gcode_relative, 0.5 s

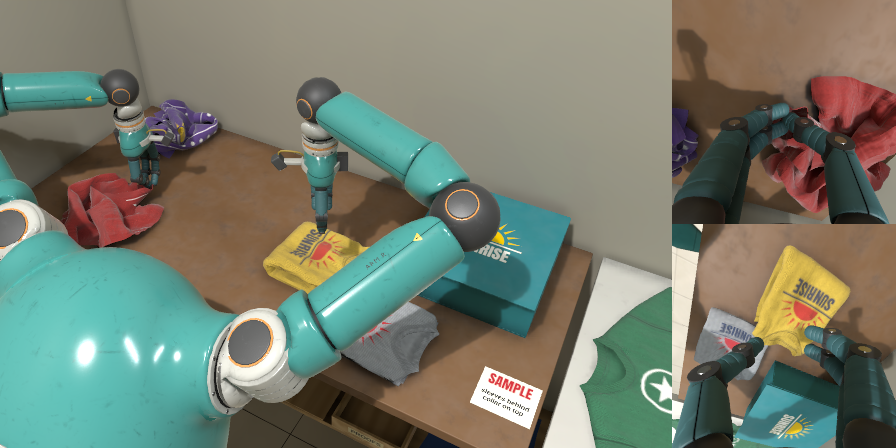R 435 -125 164, 0 0 -100, 87 50 0, 45, tips 0 -31 146, 12 31 147, -12 31 146. L 455 334 51, 3 -1 -100, -94 -33 -2, 0, tips 0 7 144, 12 -3 146, -12 -2 145. Base. Camera -275 -545 897, 64 35 -68, 48 -88 0

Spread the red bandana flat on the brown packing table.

T1 G91 G1 X0.0 Y0.0 Z0.0 A0.0 B0.0 C0.0 S45.0
T2 G91 G1 X16.2 Y-31.3 Z35.7 A0.0 B-3.4 C2.8 S0.0
